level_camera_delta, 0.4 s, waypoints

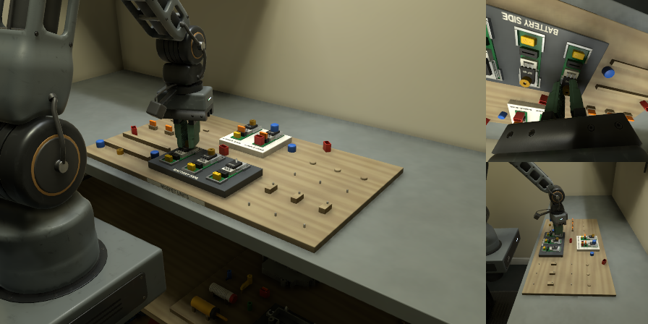R -115 368 881, 0 100 0, -97 0 23, 12. Base. Camera 426, -1 43 90, 100 2 0

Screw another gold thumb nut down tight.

R500500500500500500515 B500500500
